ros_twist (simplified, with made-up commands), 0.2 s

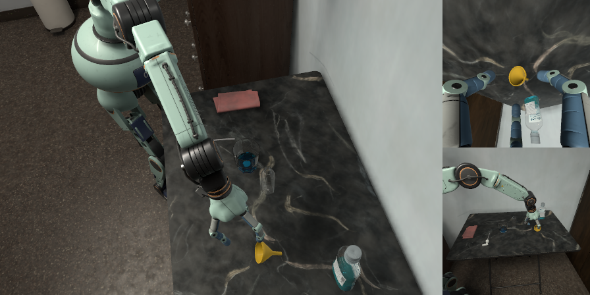R 680 -320 814, 39 -4 -92, 46 87 16, 81, tips 0 -49 146, 42 24 147, -42 24 147. Camera 938 -611 1692, -42 43 -80, 80 59 -10

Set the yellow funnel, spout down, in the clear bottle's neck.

twist: {linear: {x: 0.013, y: 0.000, z: -0.009}, angular: {x: 0.45, y: -0.12, z: -0.54}}
gripper: {position: 0.081}
thumb: {thumb_x: 0.000, thumb_y: 0.000, thumb_z: 0.000}
index: {index_x: 0.000, index_y: 0.000, index_z: 0.000}
middle: {middle_x: 0.000, middle_y: 0.000, middle_z: 0.000}
